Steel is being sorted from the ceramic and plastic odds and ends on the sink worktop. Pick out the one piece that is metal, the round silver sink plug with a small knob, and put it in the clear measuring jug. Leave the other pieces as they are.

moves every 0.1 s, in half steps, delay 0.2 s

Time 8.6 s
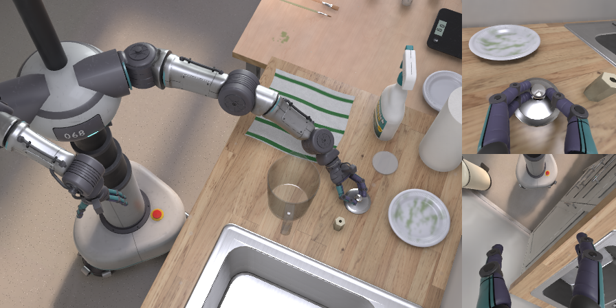C564 R428794359500600500594500535083t500450596i508549597m492549597e380740385 L575832381559550437427500432017t500514597i508485597m492486597e502789429

Lt500486493i500511495m500508496
Lt500480490i500516494m500512495
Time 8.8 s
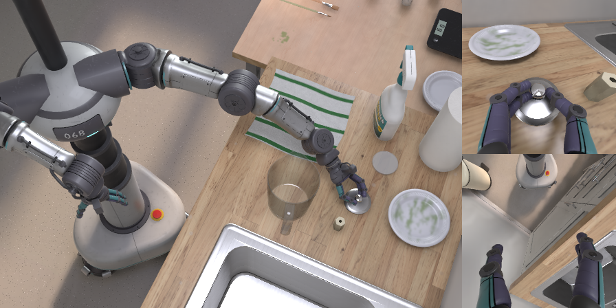C564 R428794359500600500594500535083t500450596i508549597m492549597e380740385 L574832381559550437427500432016t500514597i508485597m492488597e502789429

Lt500485492i500514495m500508496
L500498500t500485493i500515495m500508497
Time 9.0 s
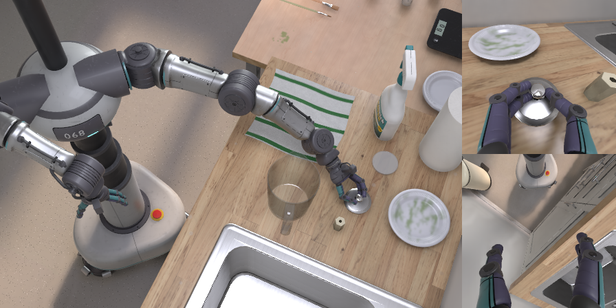C564 R428794359500600500594500535083t500450596i508549597m492549597e380740385 L574832381559550437427500432013t500512596i508485597m492490596e502789429

L500488500
L498472499t500485493i500516494
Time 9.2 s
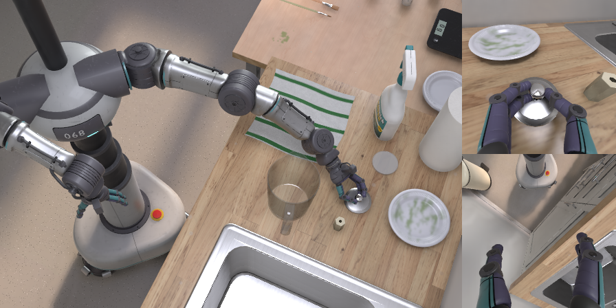C564 R428794359500600500594500535083t500450596i508549597m492549597e380740385 L574832381559550437427500432012t500511596i508485597m492490596e502789429

L494448498501500503500m500508497
L488428498504500506500t500484492
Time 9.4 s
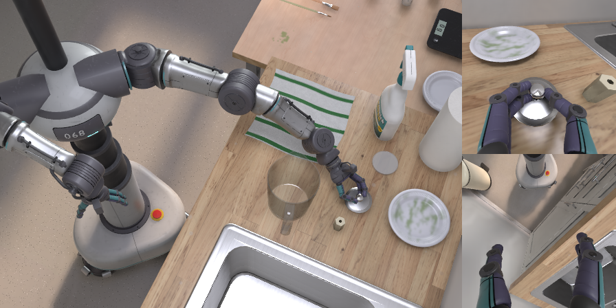C564 R428794359500600500594500535083t500450596i508549597m492549597e380740385 L575831381559550437427500432012t500511596i508485597m492490596e502789429

L482412498509498510500i500517493m500509497
L477402498514496514500
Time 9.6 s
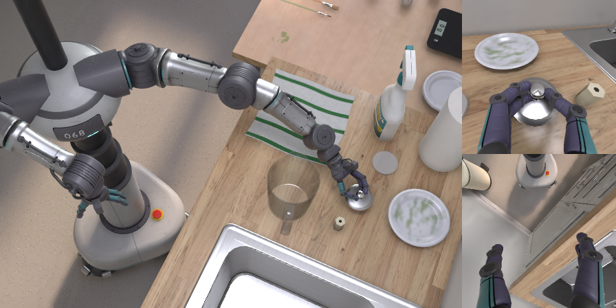C564 R428794359500600500594500535083t500450596i508549597m492549597e380740385 L574824381558551437427500432012t500511596i508485597m492490596e502784430

L475398500516494516500t500483491i500518493
L471400498515494518500t500481489i500519491m500511495
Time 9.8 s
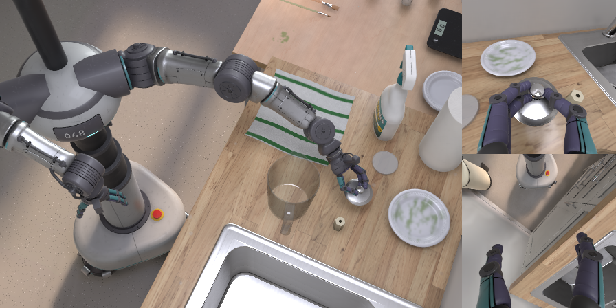C564 R428794359500600500594500535083t500450596i508549597m492549597e380740385 L572814380557556440427499431012t500511596i508486597m492490596e500774429

L459412496518492521500
L444424495522492522500
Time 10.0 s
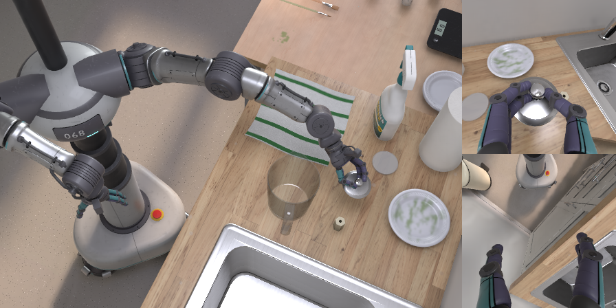C564 R428794359500600500594500535083t500450596i508549597m492549597e380740385 L569803380554563444429499430012t500511596i508486597m492490596e496766425

L434440494523492525500i500519492m500510496
L429456492522492527500
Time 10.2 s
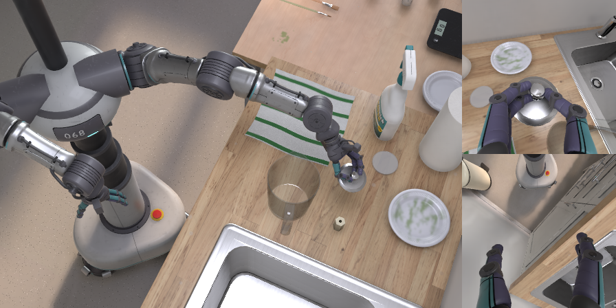C564 R428794359500600500594500535083t500450596i508549597m492549597e380740385 L564794380550571451431499428011t500511596i508486597m492491595e491760421

L427470491523492525500
L424480492523492525500
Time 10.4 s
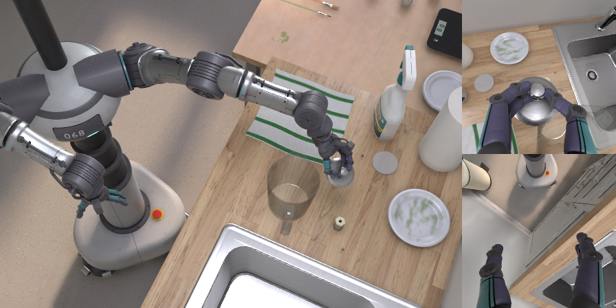C564 R428794359500600500594500535083t500450596i508549597m492549597e380740385 L558789379546578457433498426011t500511596i508486597m492491595e487756418

L429486492521492524500
L437492493520494522500
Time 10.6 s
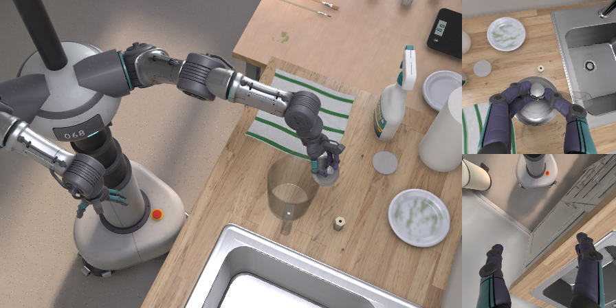C564 R428794359500600500594500535083t500450596i508549597m492549597e380740385 L548785378537587468436499423011t500511595i508486597m492491596e482753415

L455496495514496515500
L472498496507498509500
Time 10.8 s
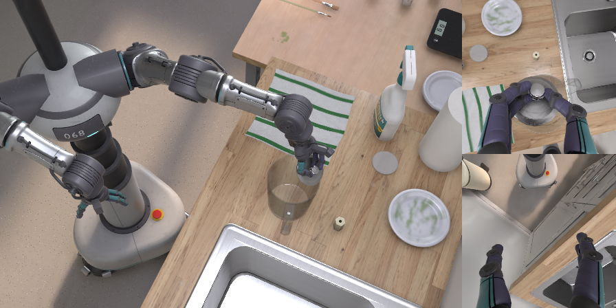C564 R428794359500600500594500535083t500450596i508549597m492549597e380740385 L542784378532591474438499422011t500511595i508486597m492491596e478751413

L485500499
L496500501501500503500
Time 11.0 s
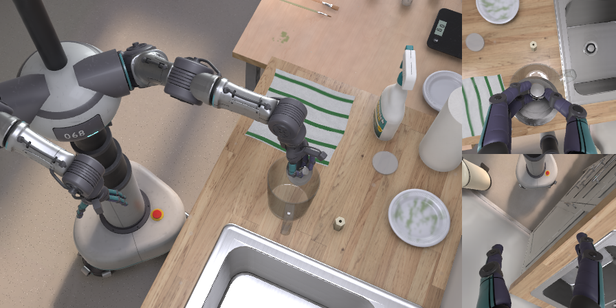C564 R428794359500600500594500535083t500450596i508549597m492549597e380740385 L536784377526595480440500420011t500511595i508486597m492491596e476751411

hold
hold
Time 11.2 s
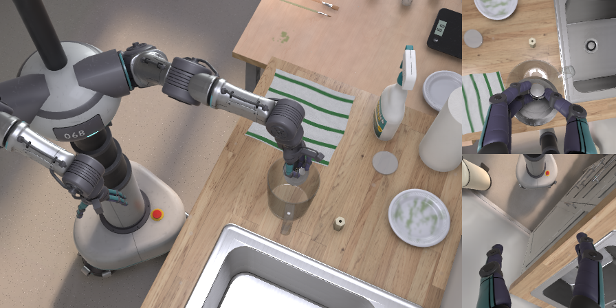C564 R428794359500600500594500535083t500450596i508549597m492549597e380740385 L535784377525595481440500420011t500511595i508486597m492491596e475750411

hold
L499512502
